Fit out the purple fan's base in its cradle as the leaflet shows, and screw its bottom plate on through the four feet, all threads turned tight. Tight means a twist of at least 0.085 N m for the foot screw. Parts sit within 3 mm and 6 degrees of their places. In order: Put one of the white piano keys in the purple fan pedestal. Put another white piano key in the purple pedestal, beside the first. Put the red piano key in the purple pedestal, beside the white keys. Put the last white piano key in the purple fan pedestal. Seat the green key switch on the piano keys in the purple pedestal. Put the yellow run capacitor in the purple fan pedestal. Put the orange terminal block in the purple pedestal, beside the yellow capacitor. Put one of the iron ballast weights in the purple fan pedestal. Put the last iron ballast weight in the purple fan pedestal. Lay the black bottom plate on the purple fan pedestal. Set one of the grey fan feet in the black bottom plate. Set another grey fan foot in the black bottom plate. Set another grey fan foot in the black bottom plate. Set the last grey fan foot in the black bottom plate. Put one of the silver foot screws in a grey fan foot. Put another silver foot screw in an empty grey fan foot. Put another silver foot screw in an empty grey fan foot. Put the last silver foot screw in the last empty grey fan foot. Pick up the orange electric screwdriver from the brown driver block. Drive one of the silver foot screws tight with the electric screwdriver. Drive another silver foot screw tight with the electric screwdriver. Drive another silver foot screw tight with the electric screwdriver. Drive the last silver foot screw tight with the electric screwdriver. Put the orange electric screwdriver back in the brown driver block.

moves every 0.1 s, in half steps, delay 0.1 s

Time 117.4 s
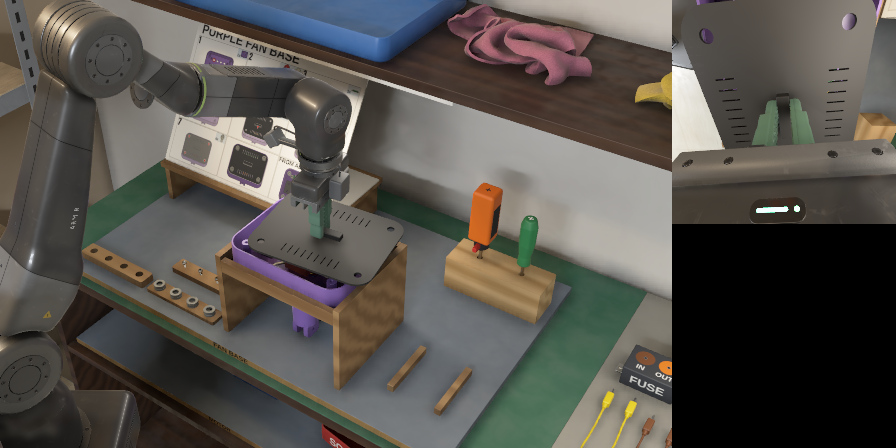C538 R487721536498600503547498588013e421615491

R468510519496516498500
R483518509498508500500
R492518501498504500500
R496508500
hold
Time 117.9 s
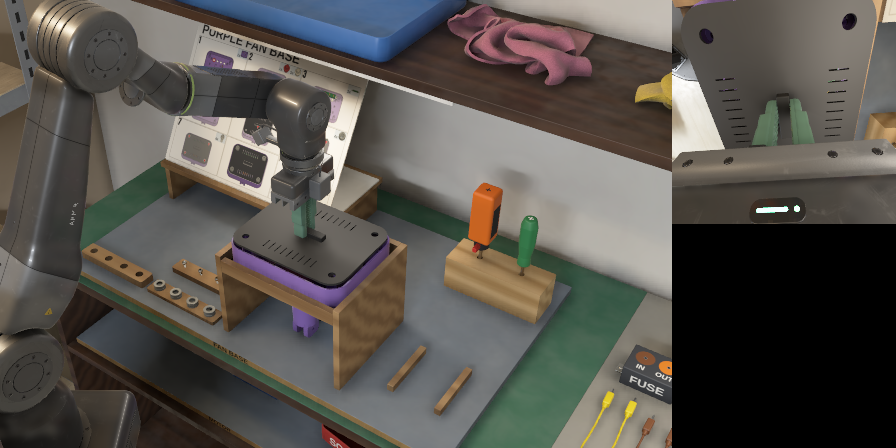C538 R481725540500600499557501582013e418616494

hold
hold
R498500498
R498504498
R498508500500500498500
R498510500
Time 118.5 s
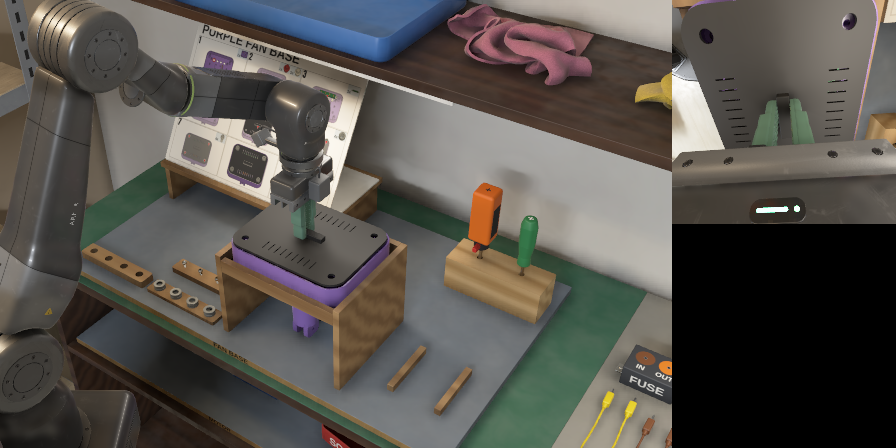C538 R481725540500600499557500582013e418616494

hold
hold
R498502498
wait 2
R498502496
R499502494
R501502494
R502502496
R502502500
R502502502
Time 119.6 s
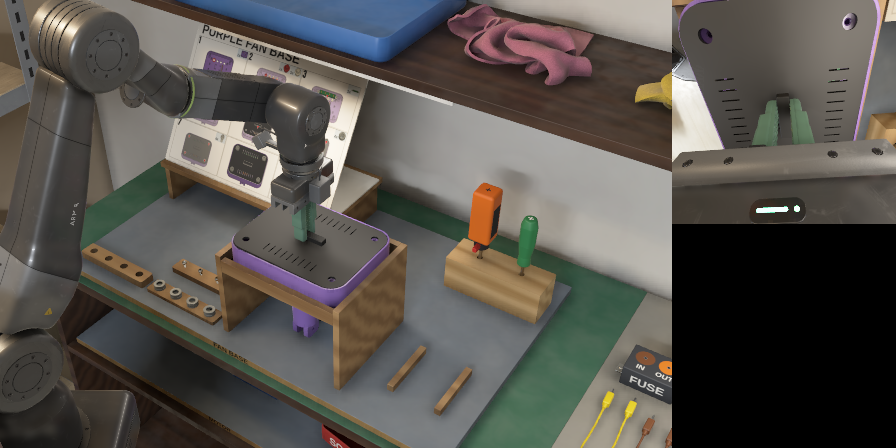C538 R482726540500600500557500582013e419616495

R498500504500500500500
R496498504
R494500501
R492500499
R490498497
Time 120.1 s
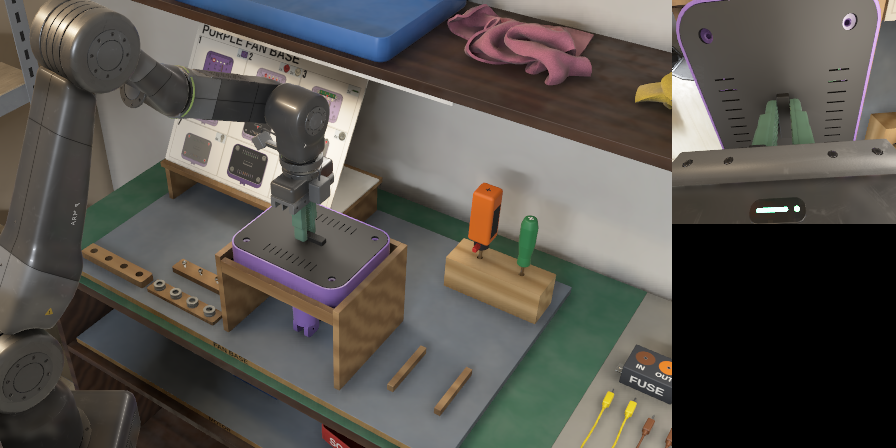C538 R482727540501600499557500582013e419616495

R492498495
R494498495
R496500498
R498500498
hold
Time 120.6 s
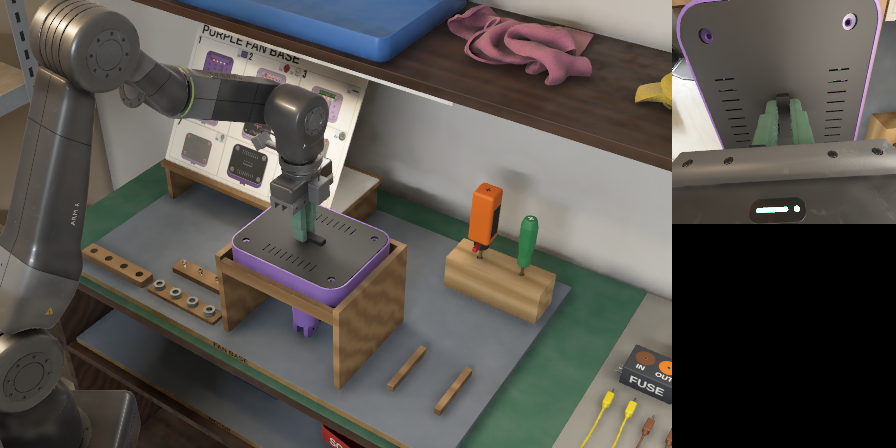C538 R482727540501600499557500582013e419616495

hold
R496500498500500502523
hold
hold
hold
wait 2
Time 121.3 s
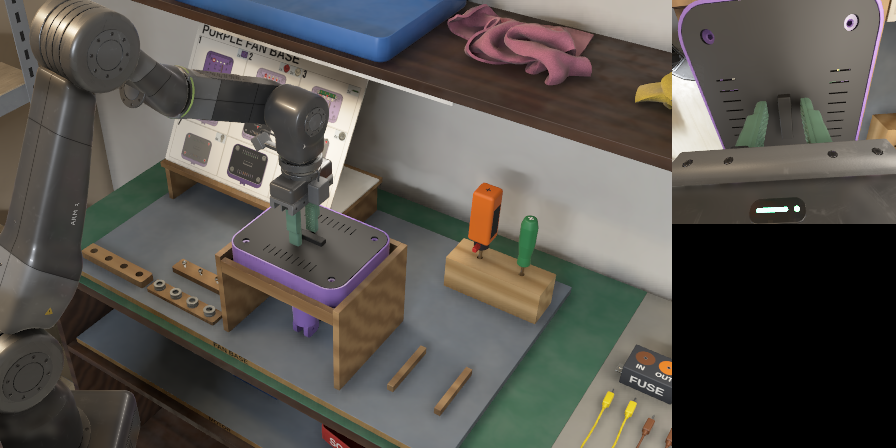C538 R481727540500600499557501582036e419616495

R498488500
R498472500
R488466503500500498500
R469476507
R447488513498500496500
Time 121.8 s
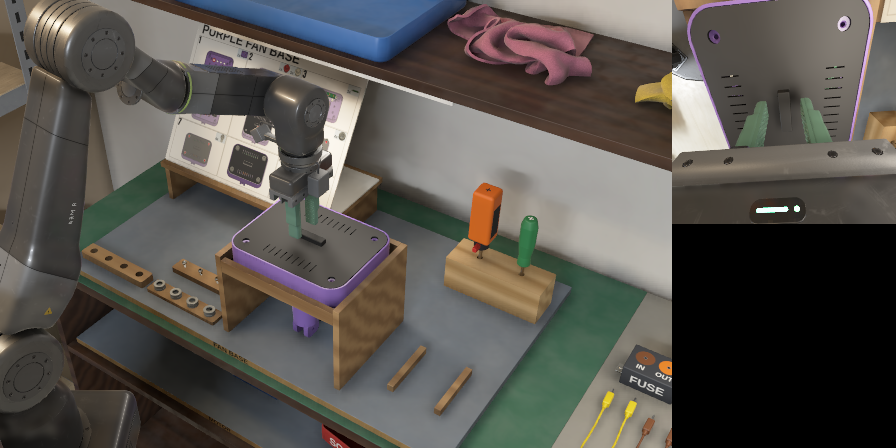C538 R481722540501600499557500582036e417615494

R428498518497498494500
R414506522496498496500
R409508524496498496500
R409514524495500493500
R412526518495500493500
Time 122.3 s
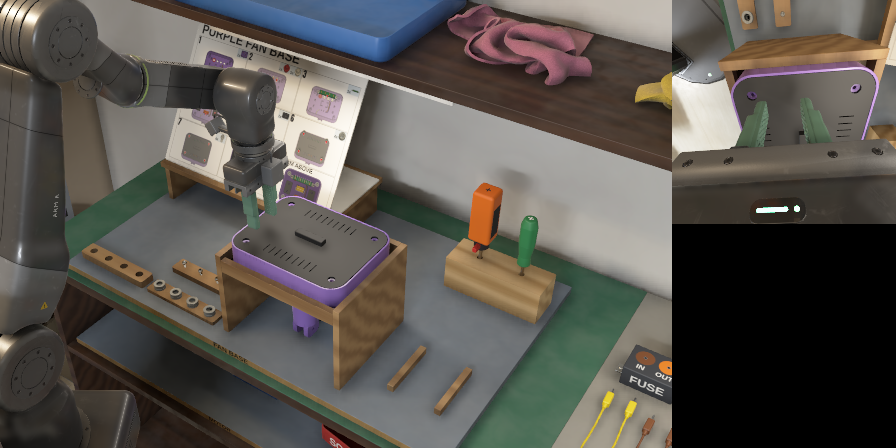C538 R461722546505600496556500583036e406611493

R422544513497500494500
R435564506497500494500
R448580499496500496500
R458588494496500496500
R465590489497502494500
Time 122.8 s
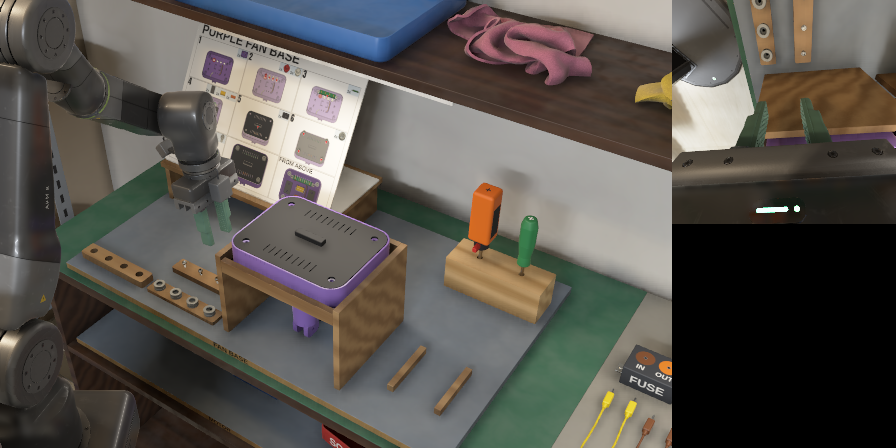C538 R442737549511599491556501583036e399613500

R469592485499502494500
R479588486498500496500
R489580487498500498500
R497566488
R501546490500500498500
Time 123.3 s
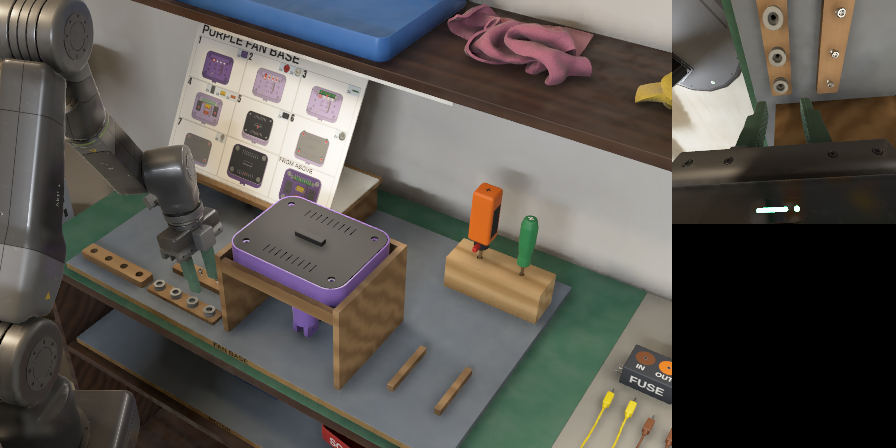C538 R435761546516598488557501582036e400623517

R503526494
R500510496
hold
hold
hold
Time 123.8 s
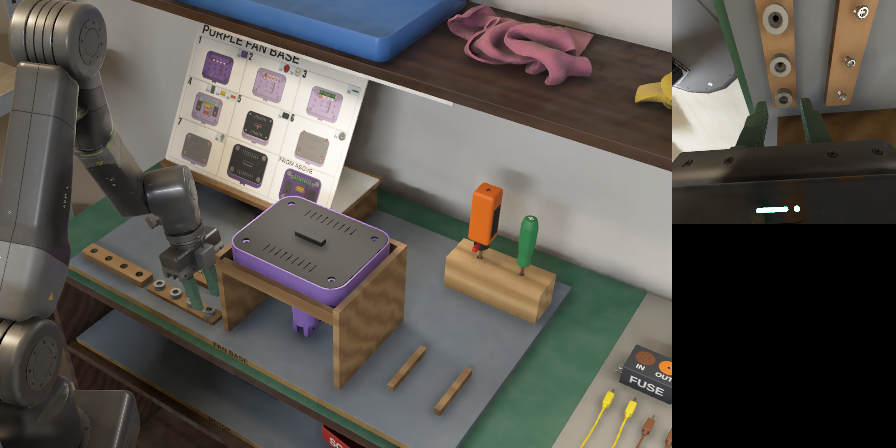C538 R436768545517598488557500582036e402627522

hold
hold
R500498498
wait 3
R502512496
R503524494
R503526494
R502520496
R502510496
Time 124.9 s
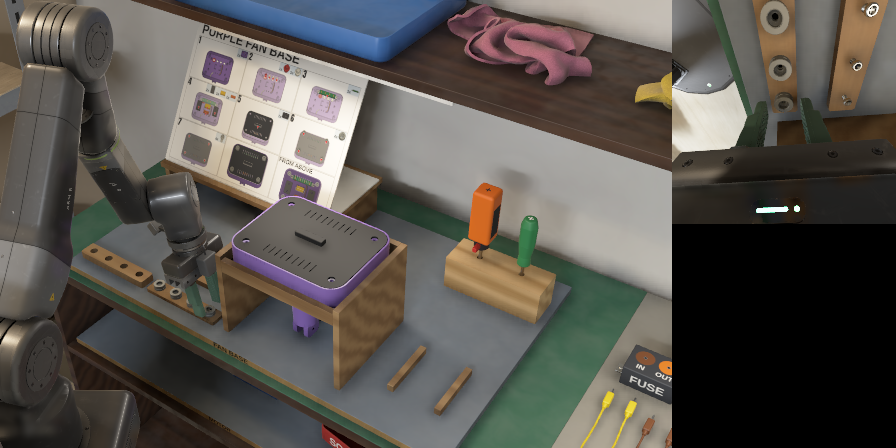C538 R436772544517598488557500582036e403630525

R500502498
hold
hold
R498500498500500500474
hold
hold
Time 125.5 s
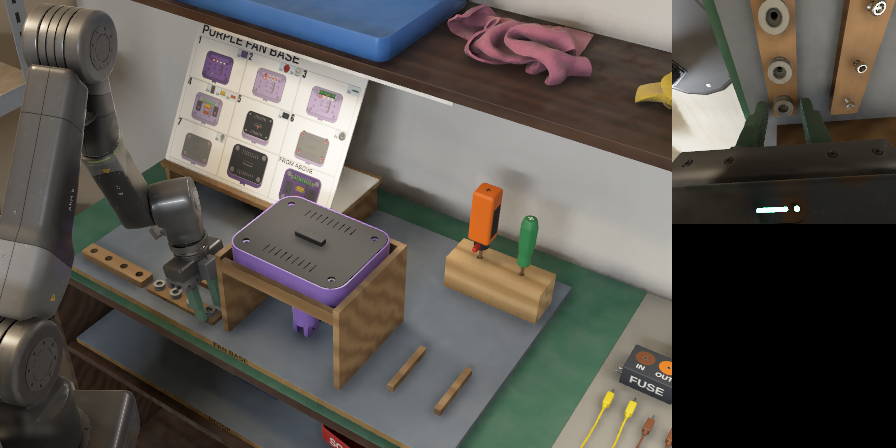C538 R437774544517598488557500582036e404631526

hold
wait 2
R500486498
R500466498
R498440502498502498500
R493418507496504496500
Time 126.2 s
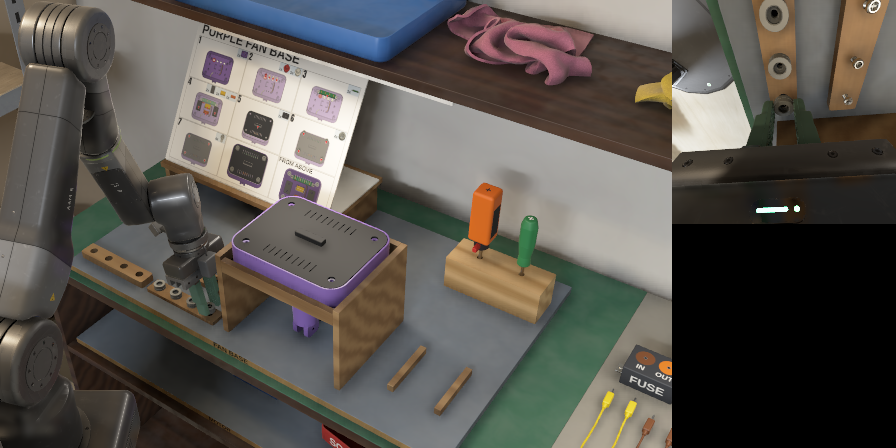C538 R437771544517598488557500582021e403629524

R493404509493506493500
R495396508491508491500
R504394504491510491500
R516394495491510491500
R529398489491512491500
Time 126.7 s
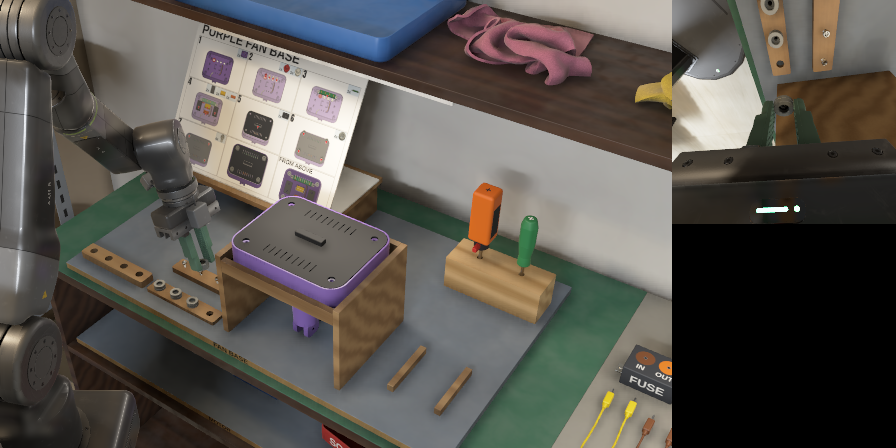C538 R436745546522596481562501578021e396617508

R542404482493514489500
R553420475491516487500
R563442470489516487500
R565464470489516489500
R555484473491512491500
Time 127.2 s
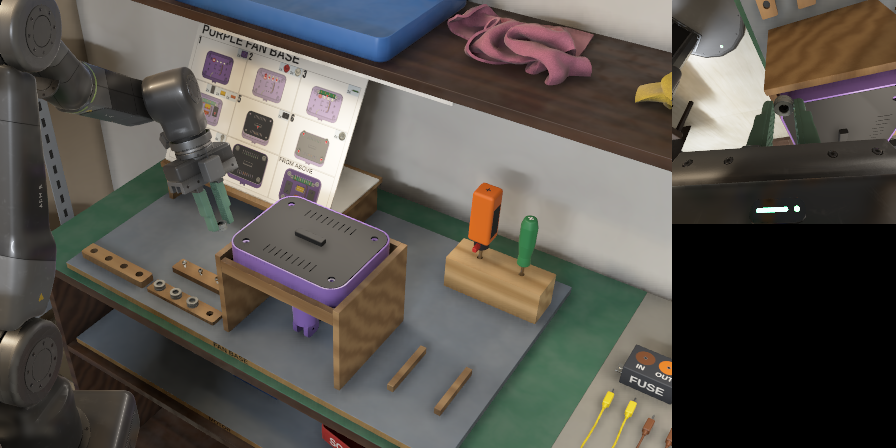C538 R448722541528591470572501569021e396611496

R536502481495508493500
R517516491
R504520496
R500510498500500498500
hold
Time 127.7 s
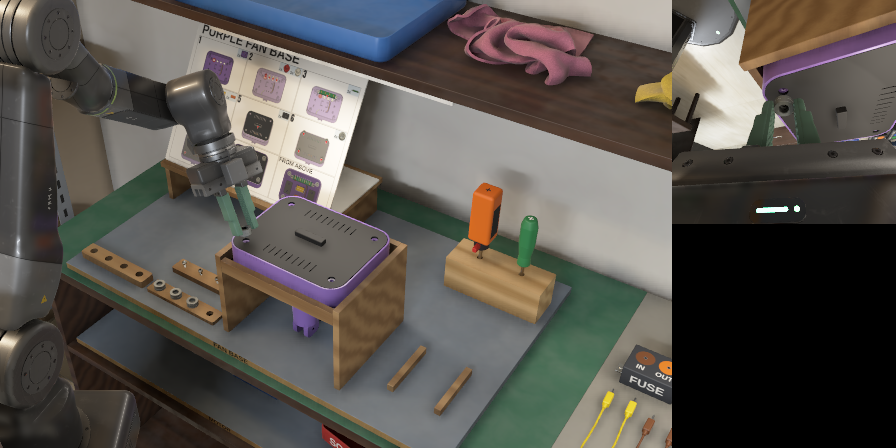C538 R457723537530589464577500564021e401613499

R498498498
hold
R498502498
R498510498
R498512500498500500500
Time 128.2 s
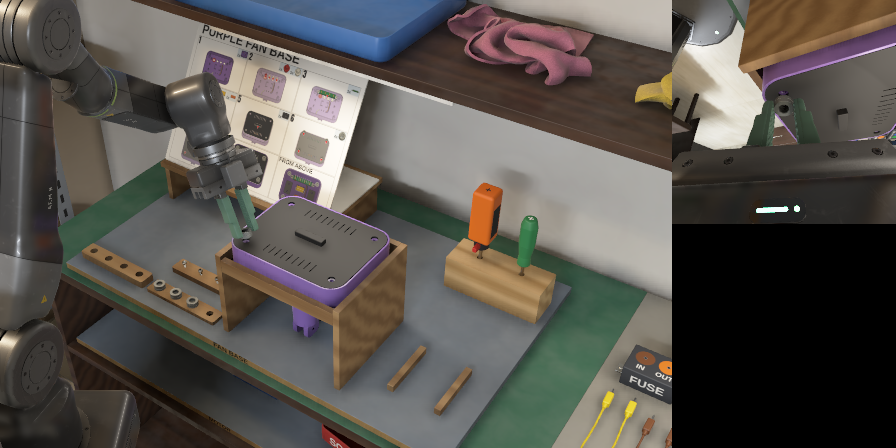C538 R457724537530588464577500564021e401613499

R498508500
R498502500
R498500500504500502500
R496500502509500507500
R496500500517500514500
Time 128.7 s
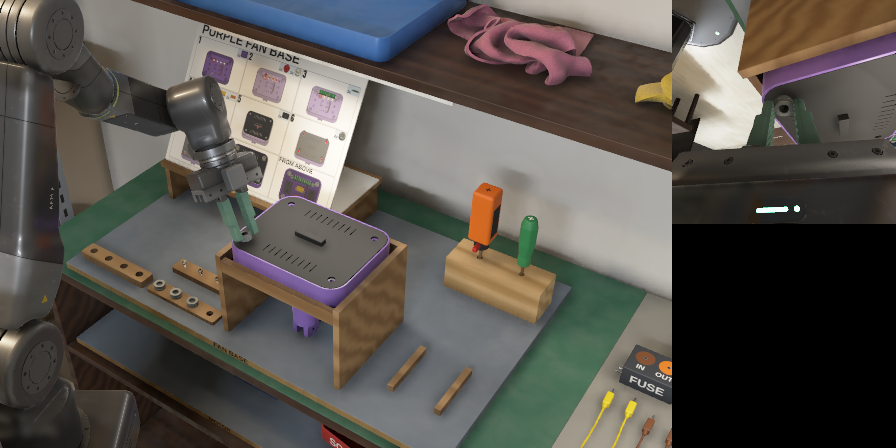C538 R457725538529589465577500564021e401614500

R498500498524500520500
R500502496528500525500
R500502496522500518500
R500502498
R498502498502500502500
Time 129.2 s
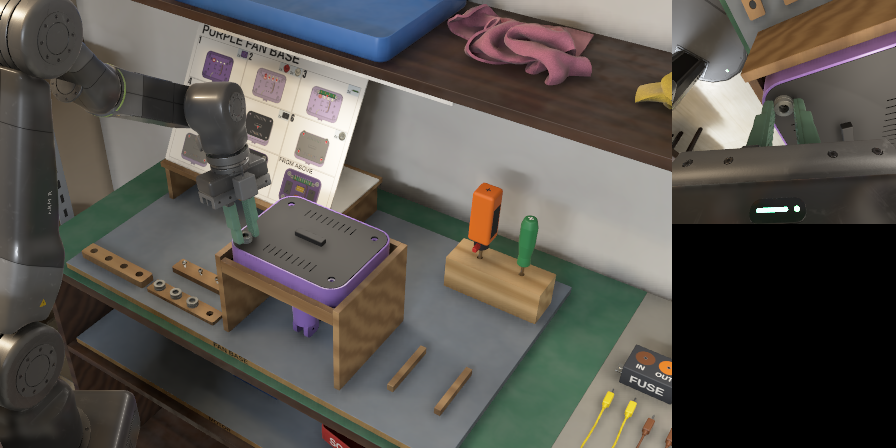C538 R457726537513598484577500564021e403611493

hold
hold
R498500498500500500515
hold
hold
hold
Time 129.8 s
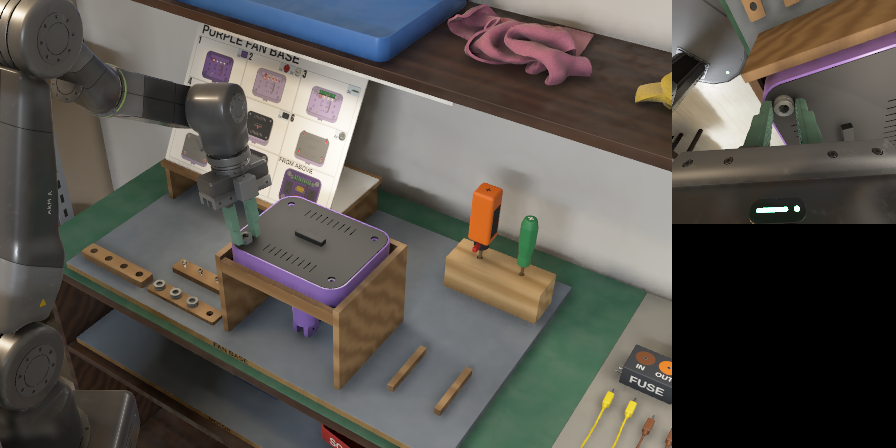C538 R457726537513598484577501564035e403611492

R498496500
R498478500
R494464501
R479470506502500500500
R465488515506500503500
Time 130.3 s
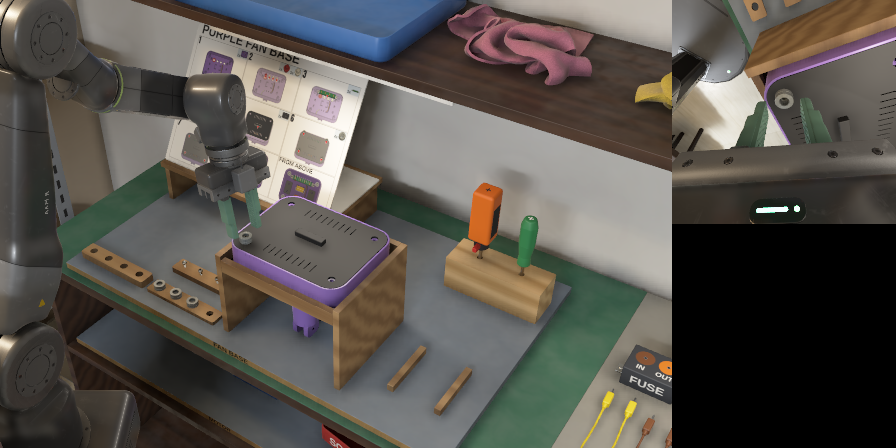C538 R456721538513598484577500564036e402610490

R447514525508500505500
R435536530510500505500
R435560530509500507500
R440576525509500509500
R450588520509500507500
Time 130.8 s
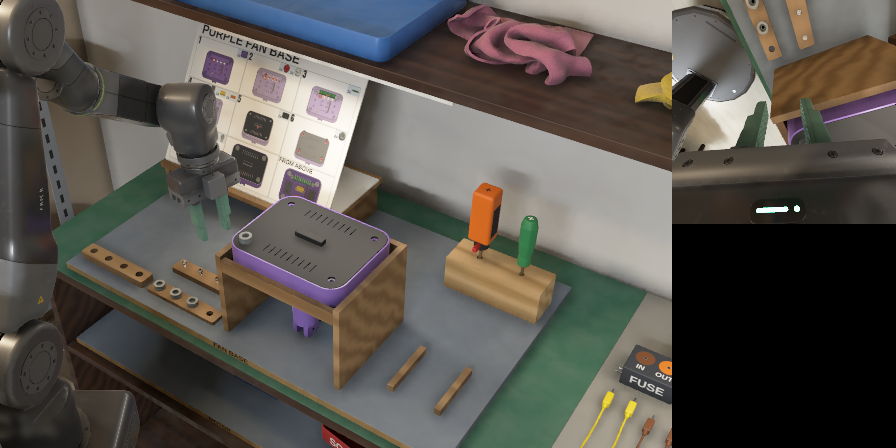C538 R441731545508599491576499564036e398610492

R456594516507500507500
R461596514507500507500
R463594513507500507500
R469586509507500507500
R477576506506500505500
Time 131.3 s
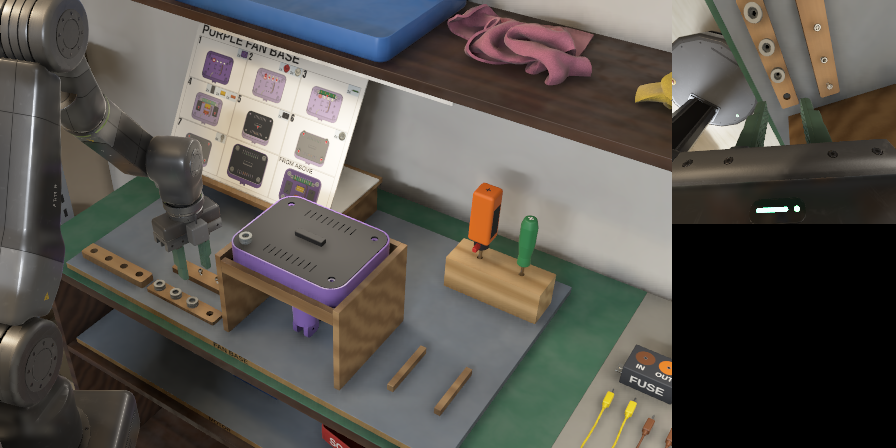C538 R430757550502600498577500564036e400618510

R488560503
R494540499
R498520498
hold
hold
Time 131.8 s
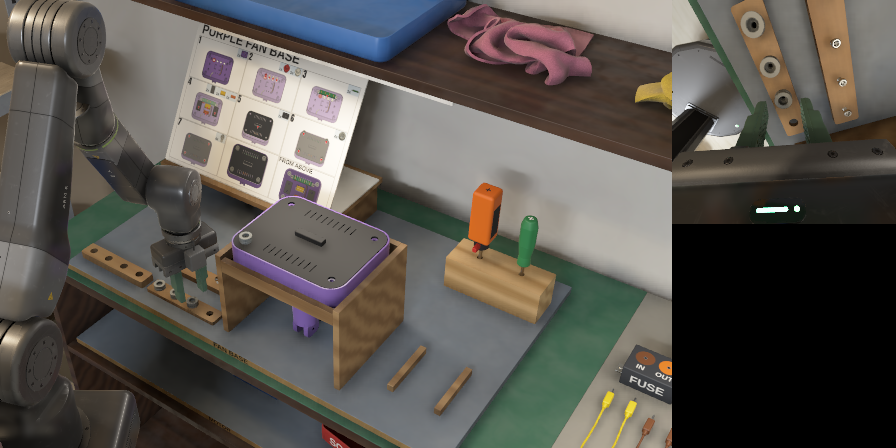C538 R428769550501600500577500564036e402626521

hold
R498512500
R498524500502500502500
R498526498
R500520498
R498510498
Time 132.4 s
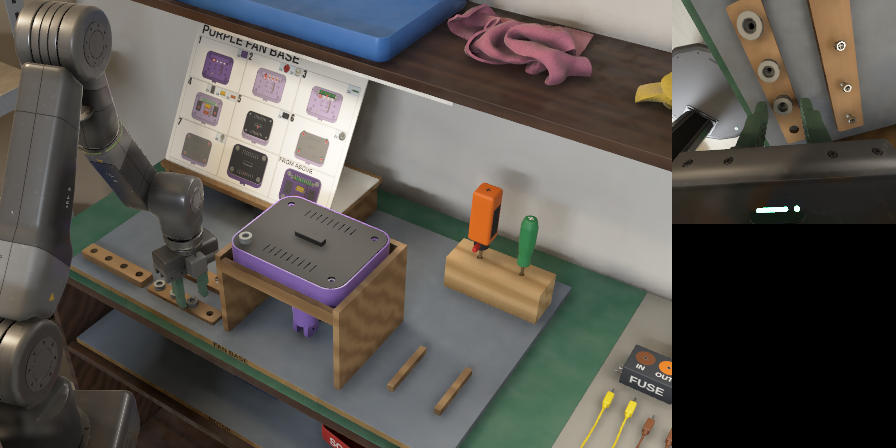C538 R428773551500600500577500564036e403629524

hold
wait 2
R500498498500500500474
hold
hold
R498500498
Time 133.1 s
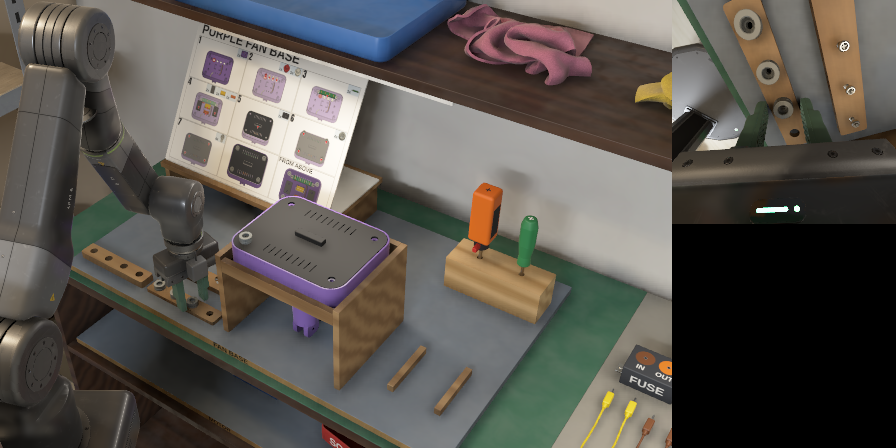C538 R428774551500600500577500564036e404630525

hold
hold
R498496498
R500478500
R504456500
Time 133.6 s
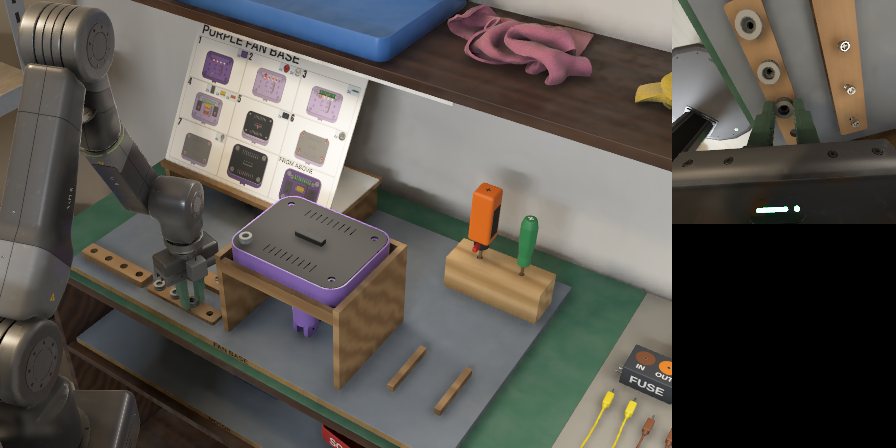C538 R428774550500600500577500564020e404630525

R514436503498500498500
R527422509494500495500
R541414516492500495500
R550412521493500493500
R556412521493500493500
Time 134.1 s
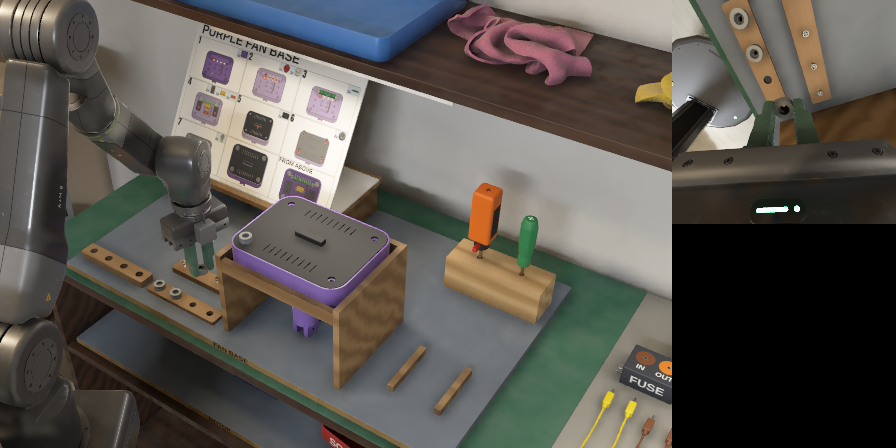C538 R435754554502600497577500564020e402621513

R556414521493500491500
R556416523491500491500
R558418523491500493500
R566424524491500493500
R574432521491498491500
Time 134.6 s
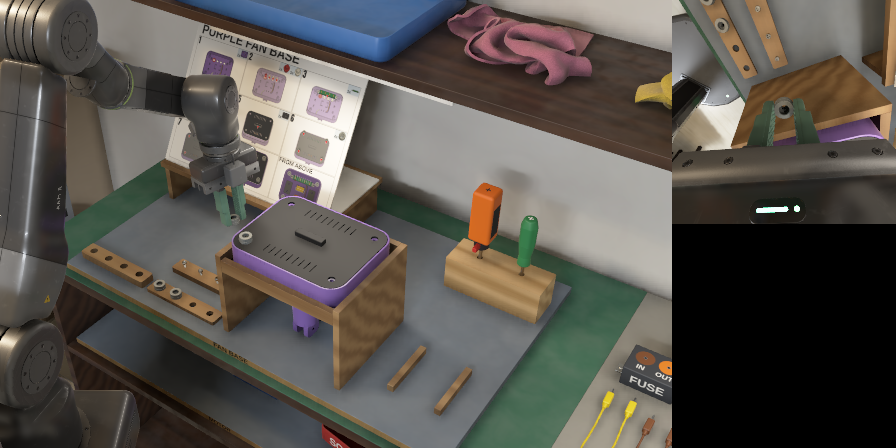C538 R451731560509599489577500564020e404617506

R581444517489498491500
R583458512491500491500
R574480505493500491500
R558498501495500493500
R534512499496500496500
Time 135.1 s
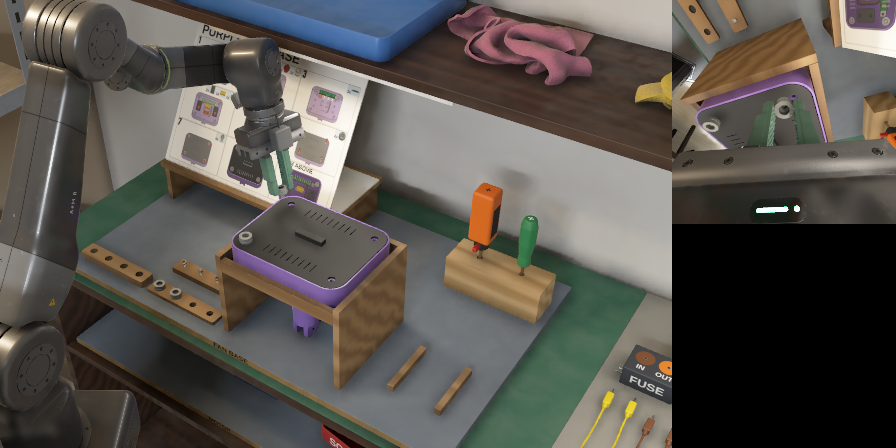C538 R472721564516597480576501565020e411621510

R512520499
R500514498
hold
hold
hold
hold
